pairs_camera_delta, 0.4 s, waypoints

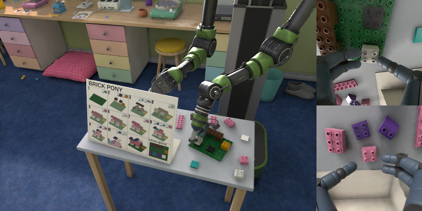R -21 61 1169, 5 77 64, 94 18 -29, 43, tips 0 -30 130, 12 29 131, -12 29 131. L 180 148 1066, 6 76 65, -59 55 -59, 26, tips 0 22 128, 12 -21 130, -12 -22 130. Base. Camera 848, -5 -76 -65

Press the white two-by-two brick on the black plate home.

R: position x=+0 y=+0 z=+0 grip=-1 thumb thumb_x=+0 thumb_y=+0 thumb_z=+0 index index_x=+0 index_y=+0 index_z=+0 middle middle_x=+0 middle_y=+0 middle_z=+0 | L: position x=-1 y=-3 z=-4 rotation rx=-0.2 ry=+0.2 rz=+0.6 grip=-12 thumb thumb_x=+0 thumb_y=-6 thumb_z=+1 index index_x=+0 index_y=+7 index_z=+0 middle middle_x=+0 middle_y=+8 middle_z=+0 | base forward=+0 left=+0 turn_left=+0.0
